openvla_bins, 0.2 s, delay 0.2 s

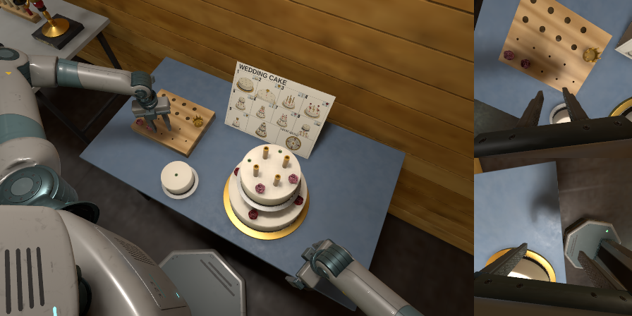R 215 340 900, -7 35 93, -69 66 -30, 128. L -307 -122 1140, 3 45 89, 99 -13 3, 48. Base. Camera 1116, -3 -44 -90

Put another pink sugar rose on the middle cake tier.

128 128 128 128 128 128 255 106 119 150 127 124 120 96 128 128 128
